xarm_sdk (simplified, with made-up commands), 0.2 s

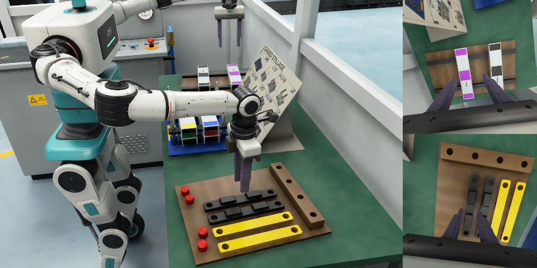R 557 -361 903, 0 0 -100, 27 -96 0, 37. L 561 460 1037, 0 0 -100, -100 -5 0, 72. Base. Camera 483 -1081 1539, -4 84 -55, 100 2 -4
right.set_servo_cartesian([556.7, -360.6, 902.7, -179.9, 0.2, 15.9])
right.set_gripper_position(247)
left.set_servo_cartesian([560.7, 459.8, 1037.1, -179.9, -0.1, -87.3])
left.set_gripper_position(481)
base.move(0.0, 0.0, 0.0)

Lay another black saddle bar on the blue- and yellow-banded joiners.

right.set_servo_cartesian([556.6, -360.6, 899.8, -179.9, 0.2, 15.9])
left.set_servo_cartesian([560.6, 459.9, 1037.0, -179.9, -0.1, -87.3])
